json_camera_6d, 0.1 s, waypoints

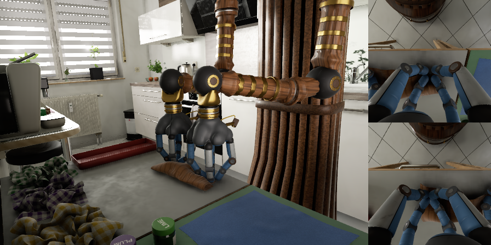R -26 139 887, 5 97 22, -14 23 -96, 7, tips 0 -15 173, 11 -1 172, 0 11 172, -11 -1 172. L 81 159 756, 6 97 22, 99 -2 -16, 18, tips 0 20 177, 17 0 176, 0 -17 176, -18 0 176. Base. Camera 1100, -5 -97 -22
{"right": {"position": [-0.026, 0.139, 0.887], "rotation": [0.988, -0.020, -0.153, -0.145, 0.228, -0.963], "gripper": 0.007, "thumb": [0.000, -0.015, 0.173], "index": [0.011, -0.001, 0.172], "middle": [0.000, 0.011, 0.172], "ring": [-0.011, -0.001, 0.172]}, "left": {"position": [0.081, 0.159, 0.756], "rotation": [0.151, -0.223, 0.963, 0.987, -0.023, -0.161], "gripper": 0.018, "thumb": [0.000, 0.020, 0.177], "index": [0.017, 0.000, 0.176], "middle": [0.000, -0.017, 0.176], "ring": [-0.018, 0.000, 0.176]}, "base": [0.000, 0.000, 0.000]}

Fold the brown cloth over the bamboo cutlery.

{"right": {"position": [-0.026, 0.138, 0.887], "rotation": [0.989, -0.016, -0.149, -0.142, 0.229, -0.963], "gripper": 0.000, "thumb": [0.000, -0.014, 0.172], "index": [0.008, 0.000, 0.170], "middle": [0.000, 0.008, 0.170], "ring": [-0.008, 0.000, 0.171]}, "left": {"position": [0.081, 0.159, 0.756], "rotation": [0.151, -0.222, 0.963, 0.987, -0.023, -0.160], "gripper": 0.022, "thumb": [0.000, 0.022, 0.179], "index": [0.022, 0.000, 0.179], "middle": [0.000, -0.022, 0.179], "ring": [-0.022, 0.000, 0.179]}, "base": [0.000, 0.000, 0.000]}
